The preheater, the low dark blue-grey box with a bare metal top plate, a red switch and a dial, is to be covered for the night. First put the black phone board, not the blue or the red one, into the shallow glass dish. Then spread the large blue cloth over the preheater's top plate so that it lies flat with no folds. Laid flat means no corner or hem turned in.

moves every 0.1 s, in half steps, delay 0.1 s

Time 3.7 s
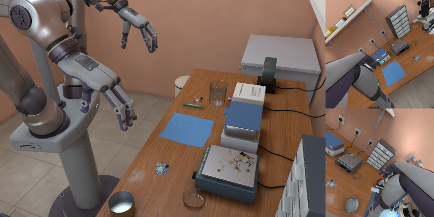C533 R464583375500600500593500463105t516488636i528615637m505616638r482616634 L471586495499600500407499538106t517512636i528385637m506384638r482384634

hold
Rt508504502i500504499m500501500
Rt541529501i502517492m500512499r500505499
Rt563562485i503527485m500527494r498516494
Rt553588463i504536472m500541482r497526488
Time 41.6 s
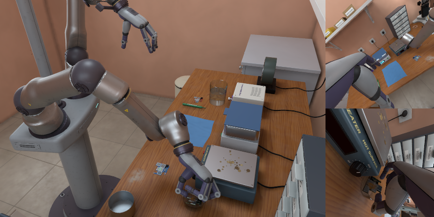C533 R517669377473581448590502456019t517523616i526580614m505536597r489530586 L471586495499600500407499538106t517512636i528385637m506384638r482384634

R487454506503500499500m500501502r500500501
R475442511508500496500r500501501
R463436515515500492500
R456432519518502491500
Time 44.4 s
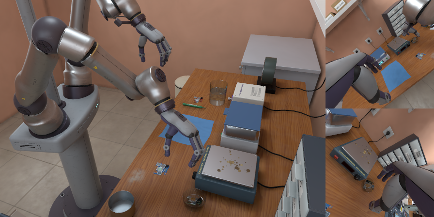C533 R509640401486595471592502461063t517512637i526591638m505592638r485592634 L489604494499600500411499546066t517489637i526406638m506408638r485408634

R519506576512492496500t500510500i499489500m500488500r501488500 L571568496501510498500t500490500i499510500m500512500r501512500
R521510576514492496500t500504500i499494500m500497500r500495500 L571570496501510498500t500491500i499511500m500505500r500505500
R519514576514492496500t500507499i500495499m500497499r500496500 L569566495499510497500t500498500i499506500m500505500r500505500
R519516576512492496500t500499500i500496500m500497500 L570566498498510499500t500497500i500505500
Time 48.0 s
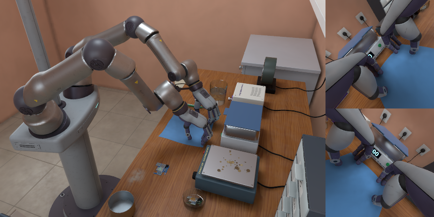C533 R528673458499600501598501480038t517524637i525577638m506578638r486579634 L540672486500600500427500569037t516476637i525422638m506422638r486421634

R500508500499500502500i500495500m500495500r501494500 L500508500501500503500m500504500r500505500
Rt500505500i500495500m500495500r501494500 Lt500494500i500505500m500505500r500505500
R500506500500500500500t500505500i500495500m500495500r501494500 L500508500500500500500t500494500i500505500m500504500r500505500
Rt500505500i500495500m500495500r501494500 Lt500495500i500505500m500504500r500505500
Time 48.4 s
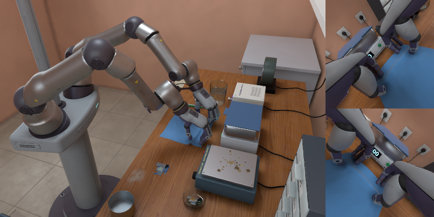C533 R528673458498600501598502480028t516527637i524571638m505572638r487570634 L540672486499600501427499569027t516472637i524429638m505427638r486428634

Rt500506500i500495500m500495500r501494500 Lt500494500i500505500m500504500r500505500
Rt500506500i500495500m500495500r501494500 Lt501493499i500505500m500504500r500505500
Rt500507500i500495500m500495500r501494500 Lt500493499i500505500m500504500r500505500
Rt500508499i499495500m500495500r501494500 Lt500492499i500505500m500504500r500505500
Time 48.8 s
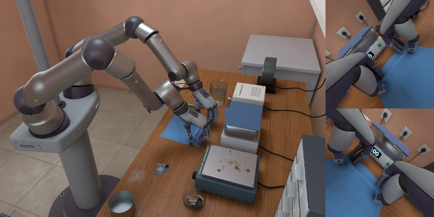C533 R527673458498600501598502480018t516530638i524564638m506565638r487562634 L540672486499600501427499569017t516467637i524435638m506432637r487435634

Rt500509499i499495500m500495500r501494500 Li500505500m500504500r500505500
Rt500508499i499495500m500495500r501494500 L499508502t500495500i500505500m500504500r500505500
Rt501507500i499494500m500495500r501494499 Lt500496500i499505500m500504500r500505500
Rt501506500i499494499m500495500 Lt500495500i499506500m500504500r500505500
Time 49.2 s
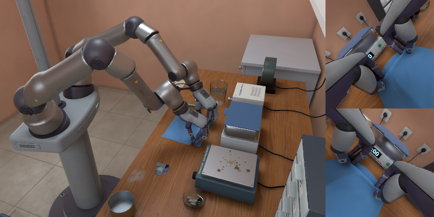C533 R528673458498600501598502480004t516538637i523558639m506559638r488554634 L540672486500600500427500569006t516461637i523440638m506438637r488441634

Rt501506500i499494499m500495500r500498500 Lt500495500i499506499m500504500r500506500
Rt500507500m500495500 Lt500495500i500501499m500504500
Rt500508499 Lt500494499m500504500
Rt500509499 Lt500493499m500505500
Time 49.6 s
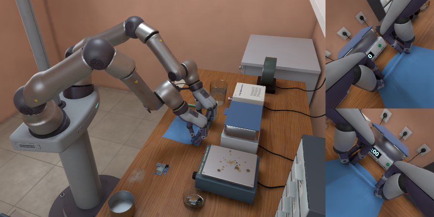C533 R528672458498600501598502480000t516540638i523556638m505554638r488553634 L540672486499600500427499569000t516457637i523442638m505442638r488447634

Rt501515495i499492497m500497498 Lm500505500
Rt503528489i499484494m500492496 Lt500493500m500505500
Rt505539481i498477489m500488494 Lt501488496i499507498m500503498
Rt505540481i498477489m500488494 Lt502474489i499516494m500507495
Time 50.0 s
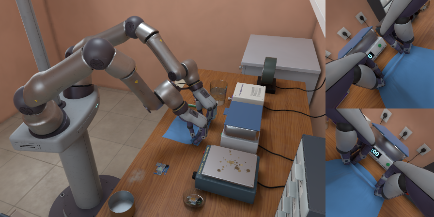C533 R527672458498600501598502480000t516542638i523555638m506553638r488553634 L540672486499600500427499569000t517456638i523441638m506445639r488447634

Lt504462481i498523490m500512493
Lt505461481i498523490
hold
hold
Li498523489
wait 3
R500490500 L499490502
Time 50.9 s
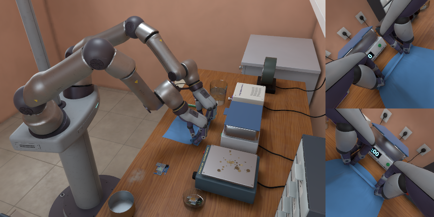C533 R527672458498600501598502480000t516542638i523555638m505553638r488553634 L540672486499600500427499569000t516456638i523443639m505445638r488447634

R502470501 L500470500
R504452501499500497500 L501452498
R503450499 L498450499
R502452501499498497500 L498452499
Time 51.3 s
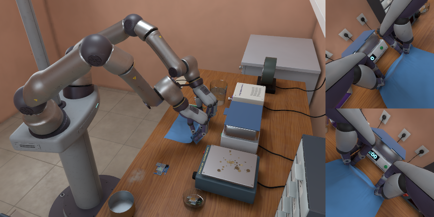C533 R528666458499600500598501480000t516542638i523555638m506553638r488553634 L540665486499600500427499569000t516455638i523443639m506445638r488447634

R502460501 L499460497
R502476501 L501476498
L500492500
hold
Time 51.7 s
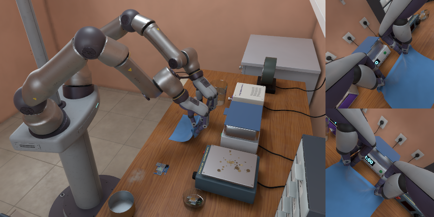C533 R528659458500600500598500481000t516542638i523555638m506553638r488553634 L540658485499600500427499569000t516455638i523443639m506445638r488447634

hold
hold
R495474496 L497476497497500497500
R490444492 L492446493496498494500
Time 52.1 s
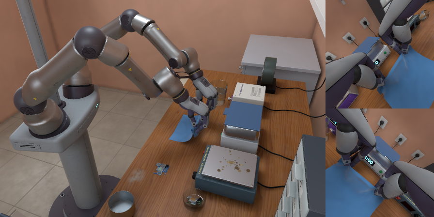C533 R528657458500600500598500481000t516542638i523555638m506553638r488553634 L539657485500600500427500569000t516455638i523443639m506445638r488447634

R485418489 L487418489494496494500
R484408484500502500500 L483410486494496494500
R482406471 L480408472492496491500
R481416456 L480416458493494489500
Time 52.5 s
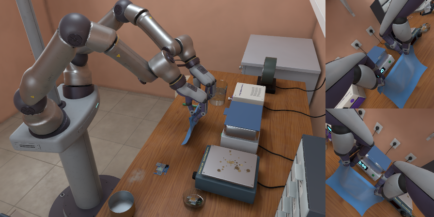C533 R525638454501600500598499480000t516542638i523555638m505553638r488553634 L536638481506600495425508566000t516455638i523443639m506445638r488447634

R481440441 L483440444493494489500
R486466434 L486464434492494491500
R488480429501502503500 L487480430492496493500
R487488430 L487490430492496493500
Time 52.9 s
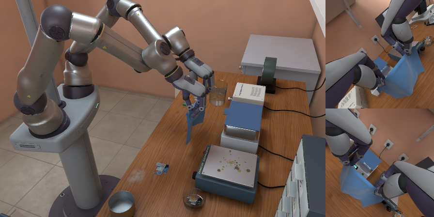C533 R522628440501600501598500480000t516542638i523555638m505553638r488553634 L533628468513599490424516563000t516455638i523442639m505445638r488447634

R490496429 L489498431492496493500
R489500425 L487498424490496491500
R488498414 L486498413490494491500
R490498402 L490498402489494488500
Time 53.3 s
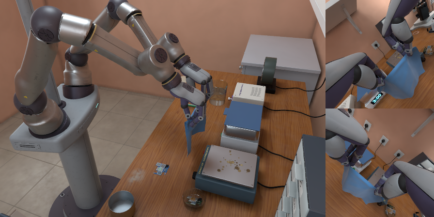C533 R519627423500600501598500479000t516542638i523555638m506553638r488553634 L530628451519597486423524559000t516455638i523442639m506445638r488447634

R498504398 L498502398487494487500
R514510406500502500500 L512508407484492484500
R535518419502502501500 L528516421483490482500
R557526437 L545524441483490482500
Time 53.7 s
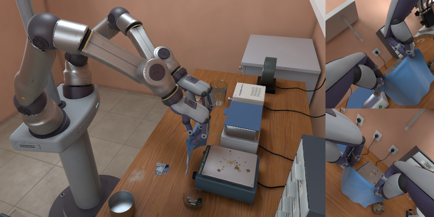C533 R523629403501600502598500478000t516542638i523555638m505553638r488553634 L533629431531592478423538551000t516455638i523442639m506445638r488447634

R571532452500500500500 L559530456483490482500
R577534464 L567532469483490482500
R580536467501502498500 L568536474483490482500
R573538471 L562540478486492485500
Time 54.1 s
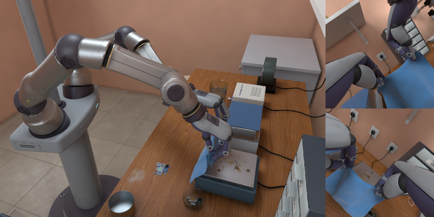C533 R539637394501600503597500478000t516542638i523555638m506553638r488553634 L546636423545584471425554540000t516455638i523442639m506445638r488447634

R559542475 L552546481491496489500
R546546481 L543548485494498494500
R534544486 L533546488497498497500
R524536491 L524536491
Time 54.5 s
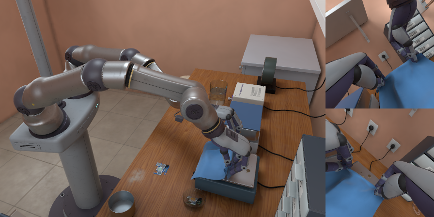C533 R549647390501600503597500477000t516542638i523555638m506553638r488553634 L556646419550581468427559536000t516455638i523442639m506445638r488447634

R512518496 L512518496
L503504499
hold
hold
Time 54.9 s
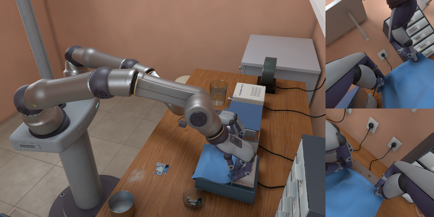C533 R551649389501600503597499477000t516542638i523555638m505553638r488553634 L558648418550580468428559535000t516455638i523442639m506445638r488447634

R500500500
hold
R498502499 L500502500
R495508503 L498508499
R490514505 L496514501
R483516507 L492516504
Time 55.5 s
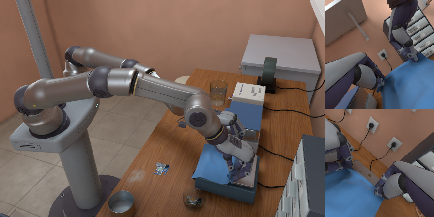C533 R550650390501600503597499477000t516542638i523555638m505553638r488553634 L557650418550580468428559535000t516455638i523442639m505445638r488447634

R479514506 L492514504
R481514506 L493516502
R485514506 L495516503
R490512505 L497512503
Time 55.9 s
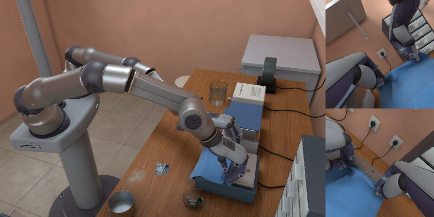C533 R546654391502600503597499477000t516542638i523555638m506553638r488553634 L556653419550580468428559535000t516455638i523442639m505445638r488447634

R493512502 L497514501
R496514501 L498516499
R497512501 L498514499
hold
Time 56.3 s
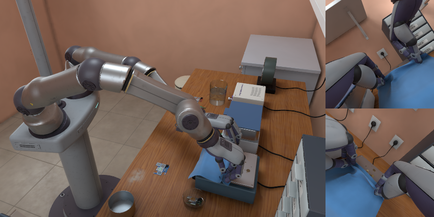C533 R545654392502600503597499477000t516542638i523555638m505553638r488553634 L556653419551580468428560535000t516455638i523442639m505445638r488447634

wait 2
R500512500503500505500t503530486i499486494m500496496r500505500 Lt503472487i499515493m500506496r500496501
R500512500504500508500t501505496i500504499m500509500r499516501 Lt501496496i500496499m500491499r499489501
R503512499502500507500t500485499i502519500m500519500r498525500 L501512498t500517499i502484500m500476502r498479500
R504510499t500479500i502523499m500521501 Lt500523500i502481499m500481500r498479499
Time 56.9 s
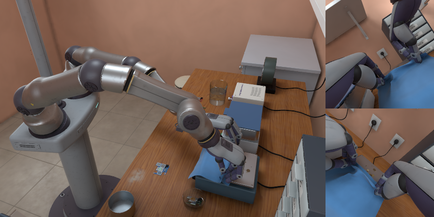C533 R545654391499600504597502477000t516543636i523558638m505557637r487564635 L555654419550580468428560535000t517452636i523438639m506439638r487439635

R504508499t500479500i502522499m500519500r499511499 L501502498t500529501i502484499m500486499
R504510499t500491500i502517499m500520500r500504499 L499506496t499528502i501493500r499493499
R506510500t500498500i501511499m500517500r500502500 L501508496t499526502i500498500m500497500
R504508499i501506500m500513501 Lt498525502
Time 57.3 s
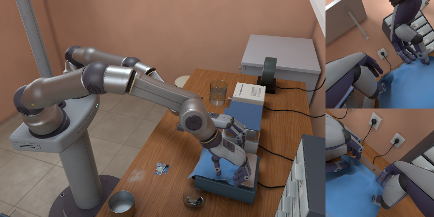C533 R546654391499600504597502477042t516523636i525583637m506580636r486579634 L557652419551580468428560534032t518468634i525420638m506421637r486421634

R504510499t500502500i501508500m500511501r500501500 L499514497t498524502
R505510497t501508499i500498501m500501502 L499514496t498523502
R505510497t501515497i499490500m500495501 L499516496t497522502
R504510499t502524493i499483499m500491500 L499516496t497521502
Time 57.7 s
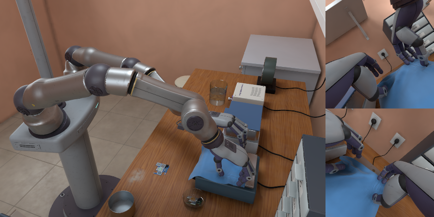C533 R547654390499600504597502477039t517530636i526587637m506585636r486580634 L557651419551580468428560534039t518476635i525420638m506420638r486420633

R504512499t502521493i499486498m500492499 L499516496
Rt499482504i500501502m500499502 L499516497
R502510501i501507502 L499518497t497518501
R502510501i501509503m500504504 L501516498
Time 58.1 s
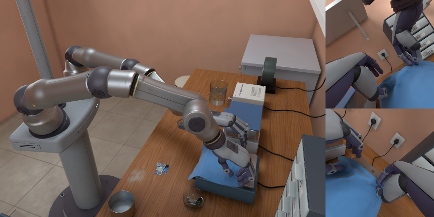C533 R548654390499600503597502477021t517538635i525574637m505577636r486581634 L557650419551580468428560534043t517479636i525420638m505420638r486420633

R502512501i501508502m500504503 Lt497516501
Rt500496500m500505503 L499518497t497515501
Rm500506502 L499518497t497514501
Rt500499500i500503500 Lt497513501
